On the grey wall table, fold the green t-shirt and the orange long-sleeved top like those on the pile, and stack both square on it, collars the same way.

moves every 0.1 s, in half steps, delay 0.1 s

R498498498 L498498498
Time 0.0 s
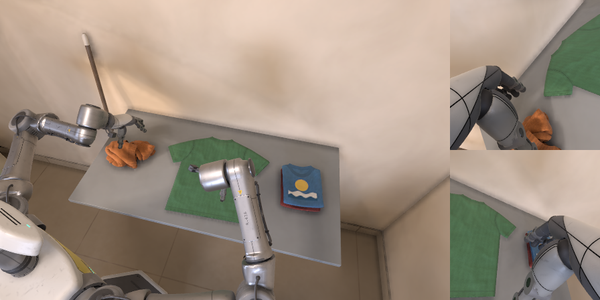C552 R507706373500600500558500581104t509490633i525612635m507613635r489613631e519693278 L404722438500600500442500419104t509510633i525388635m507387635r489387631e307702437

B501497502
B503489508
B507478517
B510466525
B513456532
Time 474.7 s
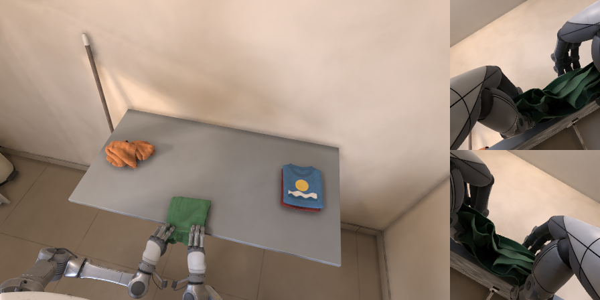C552 R473774355505523597501403523060t512512634i525588635m506588635r489588631e539774249 L447774359538528588489596474004t517460634i526440637m504440637r489448631e341768323

R500494496t501504500i500495500m500495500r500495500 Lt505463482
R498494496t501504500i500495500m500496500r500496500 Lt505463482
Rt501504500i500495500m500495500r500495500 Lt505463482
R498496498498500500500t501504500i500495500m500496500r500496500 Lt505463481m501516492
Rt501504500i500495500m500495500r500495500 Lt505463481
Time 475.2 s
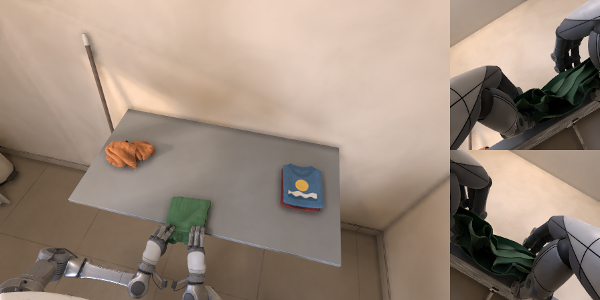C552 R473773354505524597501403524047t513518634i525581635m506580635r489581631e539773249 L447774359538528588489596474004t517460634i526440637m505440637r489448631e341768323

R500498496t501504500i500495500m500496500r500496500 Lt505463482
Rt501506500i500495500m500495500r500495500 Lt505463482
R500500498498500500500t501504500i500496500m500496500r500496500 Lt505463482
R498500498t501506500i500495500m500495500r500495500 Lt505463482
R498500496i500496500m500496500r500496500 Lt505463482
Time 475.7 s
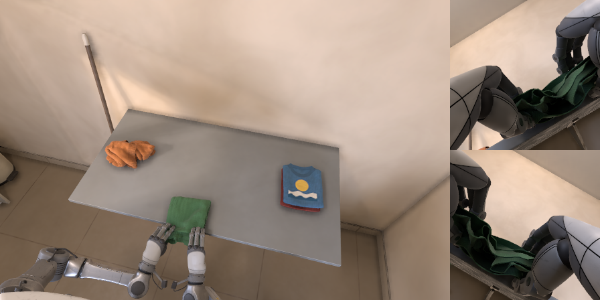C552 R473773354505526597501403526032t514525634i525573635m506573635r489573631e540773248 L447774359538528588489596474004t517460634i526440637m506440637r489448631e341768323

R498502496498500500500t501506500i500495500m500495500r500495500 Lt505463482
R500502498t501503500i500496500m500496500r500496500 Lt505463482
R500502498t501506501i500495500m500495500r500495500e504496504 Lt505463482
R500502498t501503501i500495500m500496500r500496500e504496504 Lt505463482
R500502498498500500500t501506500i500494500m500495500r500495500e502500502 Lt505463482
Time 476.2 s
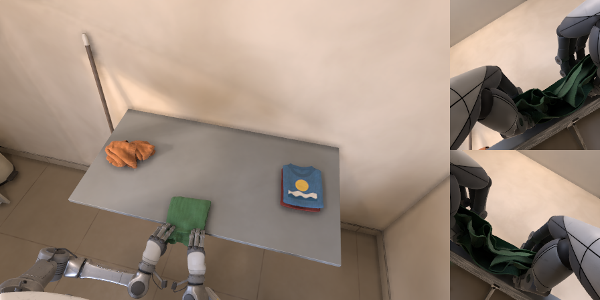C552 R473774354505526596501404526020t515531634i525567636m506567636r489567631e540773248 L447774359538528588489596474004t517460634i526440637m506440637r489448631e341768323

R500502496t501506500m500496500r500496500 Lt505463482
R498502496t501506500i500494500m500494500r500495500 Lt505463482
R498502496498500500500t501505500i500493500m500494500r500495500 Lt505463482
Rt501506499i500493499m500494499r500495500 Lt505463482
R500500498t501507500i499491499m500493499r500494500 Lt505463482
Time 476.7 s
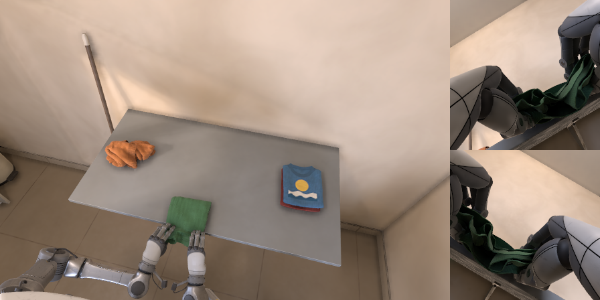C552 R473774353505528596501404528008t516536635i526561637m506560637r489560632e540773247 L447774359538528588489596474004t517460634i526440637m506440637r489448631e341769323

Rt501504500i499495499m500493499r500494500 Lt505463482
Rt501503499m500492499r500494500 Lt505463482
Rt502517495i498488496m500493496 Lt505463482
Rt504532488i496480492m499489494 Lt505463482
Rt506543480i494474488m499486491 Lt505463482
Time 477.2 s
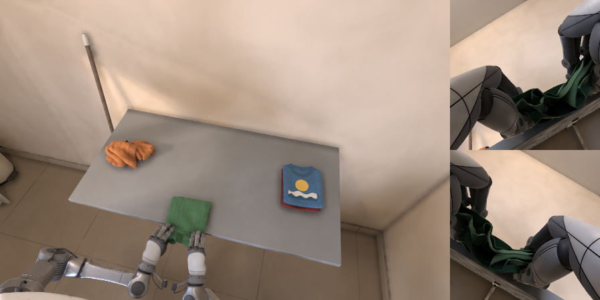C552 R474774353505528596501404528005t516538635i527559637m507559637r489552632e540773247 L447774359538528588489596474004t517460634i526440637m506440637r489448631e341769323

Rt506541480m499485492 Lt505463482
Rt505540480 Lt505463482
Rt505539480 Lt505463482
Rt505539481 Lt505463482i494528488
R502494502494500502500t505539481 L500494502496500502500t505463482
R502480504488498501500t505539481 L500478504490502505500t505463481
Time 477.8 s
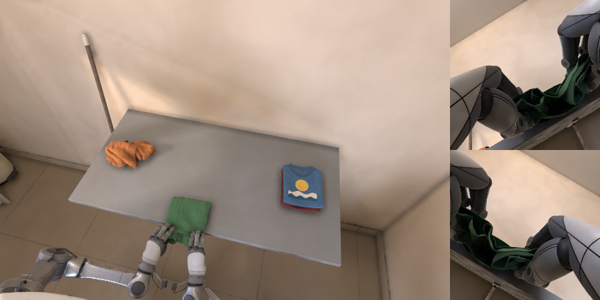C552 R473774353505528596501404528003t517540635i526559637m507560637r489552632e540773247 L446774359538528588489596474004t517460634i526440637m506440637r489448631e341769323

R504466506482498501500t505539481 L500464506484504507500t505462481
R504460506480498503500t505539480 L500458508482504507500t505461481
R503458510480496503500t505539480i494474488 L499456510482502507500t505461481e493482518
R505456516480496503500t505539480 L501458516482500507500t505461481
R507456522480496501500t505539481 L505458522482500507500t505461481
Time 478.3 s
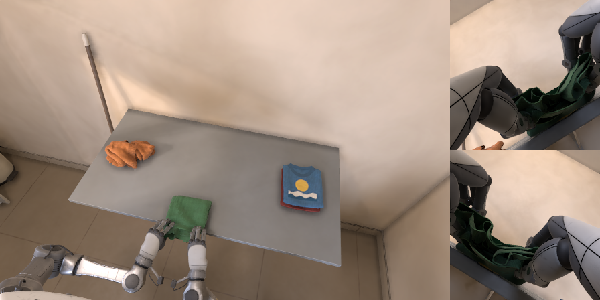C552 R474767355502542591502409542003t517540635i526558637m507559637r489552632e542772246 L447767361538542582483591462003t517461635i525442637m506441637r489449631e338766326

R507458524480496501500t505539480e506494534 L507458524480502507500t505461481
R505458524480498503500t505540480e509490545 L505458522480502507500t505461481
R505458524480498503500t505540480 L505458522482502507500t505461481i494526488
R505458524480496503500t505540480 L505458522482500507500t505461481
R507460524480496501500t505540480 L505458524482500507500t505461481e518476535
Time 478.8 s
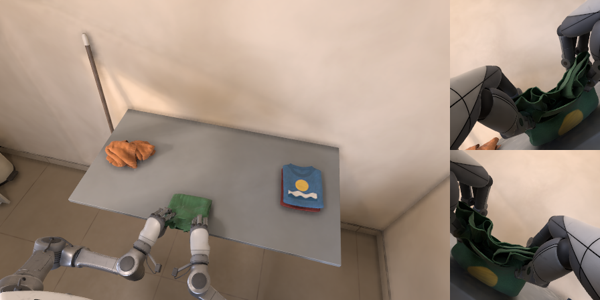C552 R476757362498559581502419559003t517540635i525558637m507559637r489552632e544770255 L448757368536559572476581446003t517461635i525442637m506441637r489449631e339761332

R507460524480498501500t505540480 L507460524480500507500t505461481e518472541
R506464528478498501500t505540480 L506464528480500507500t505461481
R506466530478498501500t505540480 L506464528482502507500t505461481
R506466530480498501500t505540480 L506464530482502507500t505461481
R506464530480498501500t505540480 L506466530481500509500t505461481
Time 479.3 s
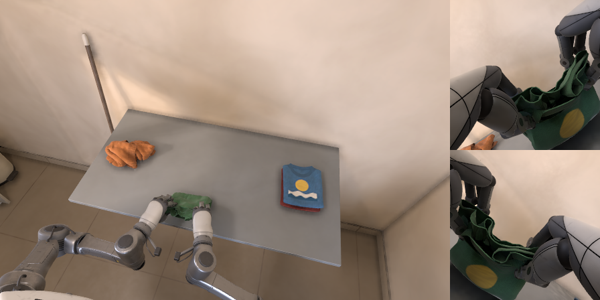C552 R477748369495573568500432573003t517540635i525558637m507559637r489552632e548762272 L450748375532573560471568432003t517461635i526442637m506441637r489449631e344754341

R506466530478498501500t505540480e520446569 L506466530481500509500t505461481
R508466533478496501500t505540480e520442567 L508464531482500507500t505461481
R506466532478496501500t505540480e516444561 L506464530480500507500t505461481
R506464530478498501500t505540480e511446559 L506466528480500507500t505461481
R505462524480498501500t505540480e509444555 L505462524482500507500t505461481
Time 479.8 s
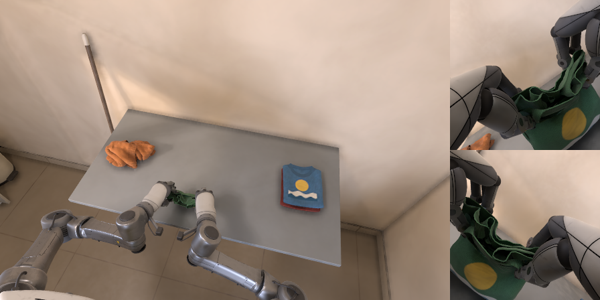C552 R479741377493585552498448585003t517540635i525558637m507559637r489552632e552749289 L452740383526585545466552421003t517461635i526443637m506442637r489449631e349745351

R505462522480498501500t505540480 L505462522482500507500t505461481
R505460522478498501500t505540480 L505460520481500509500t505461481
R505460524478498501500t505540480 L505462522479500509500t505461481e522452529
R505462524480498501500t505540480 L505462522480500507500t505460481e518450527
R505462522480498501500t505540480 L505462522482500507500t505460481
